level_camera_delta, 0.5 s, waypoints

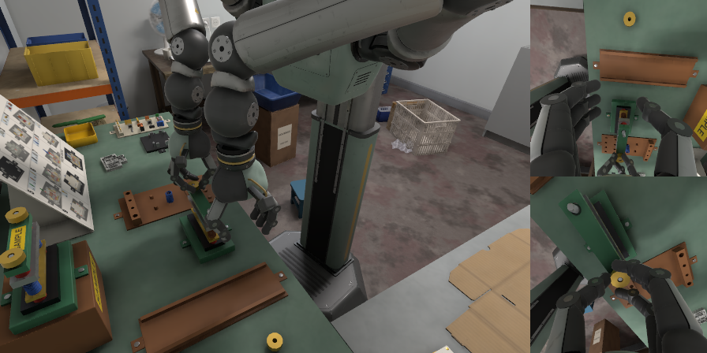R -171 462 619, -4 100 0, -100 -4 -7, 26, tips 0 -19 145, 23 0 140, 0 24 148, -23 0 140. L -38 417 425, 4 100 1, -87 4 -49, 52, tips 0 36 145, 23 -34 146, 0 -34 147, -23 -34 146. Base. Camera 600, 0 58 81, 100 0 0

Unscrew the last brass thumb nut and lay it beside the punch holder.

R497500500500436500512t500495499i500522506m500507499r500529506 L499500500500500500501t500500500i500500500m500500500r500500500 B500500500
